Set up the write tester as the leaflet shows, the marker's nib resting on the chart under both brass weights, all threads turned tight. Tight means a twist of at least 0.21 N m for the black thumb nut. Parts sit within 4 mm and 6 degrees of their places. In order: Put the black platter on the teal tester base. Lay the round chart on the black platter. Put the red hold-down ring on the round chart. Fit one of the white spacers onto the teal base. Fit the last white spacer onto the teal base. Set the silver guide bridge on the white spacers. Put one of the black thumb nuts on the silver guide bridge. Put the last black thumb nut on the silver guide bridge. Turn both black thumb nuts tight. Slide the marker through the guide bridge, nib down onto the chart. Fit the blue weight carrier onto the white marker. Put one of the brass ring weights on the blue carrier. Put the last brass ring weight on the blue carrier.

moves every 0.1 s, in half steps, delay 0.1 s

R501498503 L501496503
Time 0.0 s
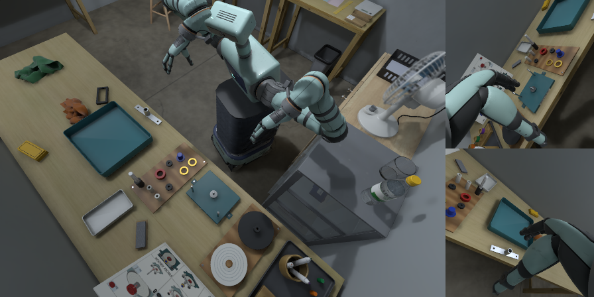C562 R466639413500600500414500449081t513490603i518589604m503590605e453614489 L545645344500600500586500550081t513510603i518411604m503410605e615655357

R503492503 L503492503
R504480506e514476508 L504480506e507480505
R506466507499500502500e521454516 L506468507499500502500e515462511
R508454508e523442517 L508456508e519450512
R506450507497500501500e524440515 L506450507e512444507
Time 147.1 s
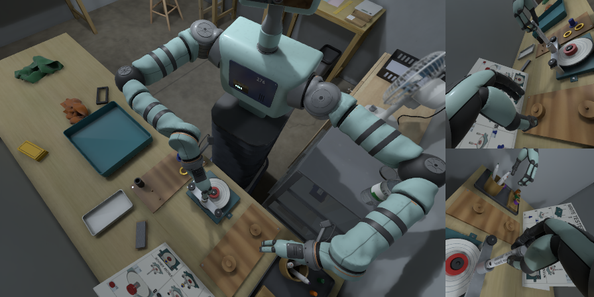C562 R495666299499600495543496410008t513528604i518549605m504549605e434623375 L548666257483599501598517492041t512488605i517434605m503434605e632612299

R499548502
R501536503
R500520504
R498508504
hold
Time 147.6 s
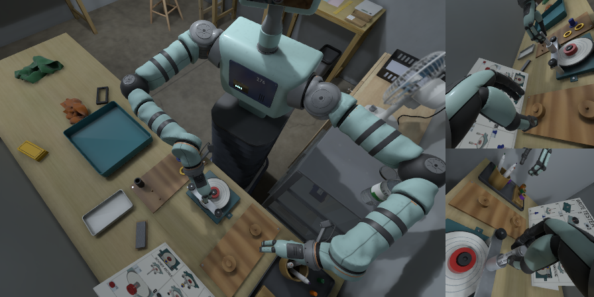C562 R495677299499600496543496410008t512528604i518549605m504549605e434630375 L548666257483599501598517492041t512488605i517434605m503434605e632612299

hold
hold
L499496502
hold
R498496504
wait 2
R499496502500502500500t501508498i499495498m500497499
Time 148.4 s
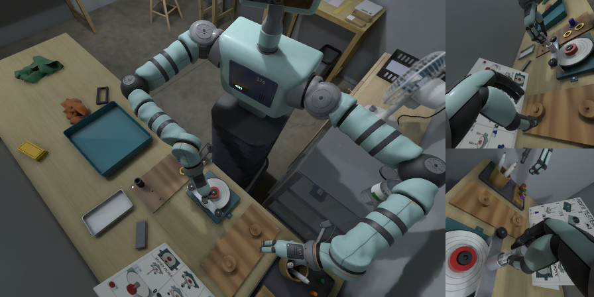C562 R495677299499600495543496410008t512528604i518549605m504549605e434630376 L548666256483599501598517492041t512488605i517434605m503434605e632612299

Rt500503500i500498500m500499500
Rt500499500i500501500m500501500
Rt500499500i500501500m500501500
R500496504500498500500t500498500i500502500m500502500
R500492504t500498500i500502500m500503500
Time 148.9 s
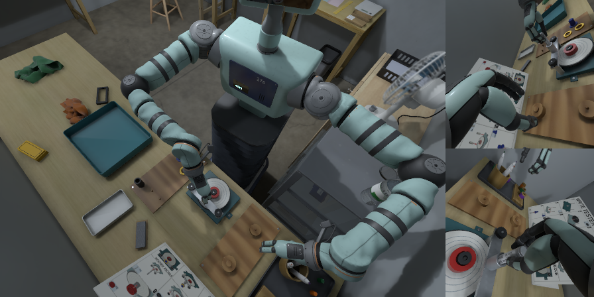C562 R495677299499600496542496410012t512526604i518551605m503550606e434630375 L548666256483599501598517492041t512488605i517434605m503434605e632612299

R498482504t500494500i500506500m500508500
R498470504t500489500i500511500m500513500
R498456506t500487500i500514500m500513500
R494448513i500511500m500511500
R483462534
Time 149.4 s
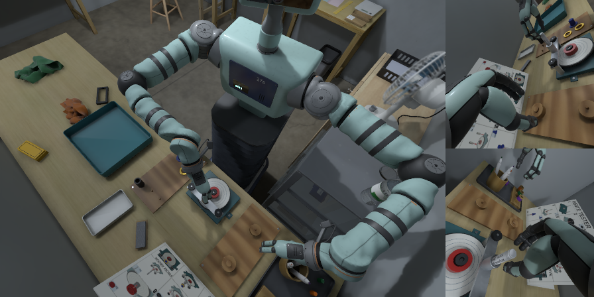C562 R495670299499600496543496410036t512515604i518563605m503563606e434626376 L548666256483599501598517492041t512488605i517434605m503434605e632612299

R468484554
R455502574503500499500
R447514588
R444524594503500499500
R447530592
